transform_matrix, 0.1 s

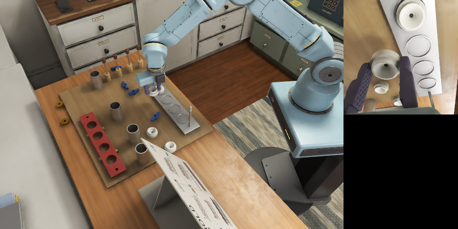R 651 -86 949, 1 0 -100, -92 -38 -1, 40. Camera 640 693 1703, -4 -64 -76, -100 7 -2
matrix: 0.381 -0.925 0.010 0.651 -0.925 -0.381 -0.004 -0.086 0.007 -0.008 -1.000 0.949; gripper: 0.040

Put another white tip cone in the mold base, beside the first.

matrix: 0.452 -0.892 0.006 0.611 -0.892 -0.452 0.005 -0.089 -0.001 -0.008 -1.000 0.942; gripper: 0.031
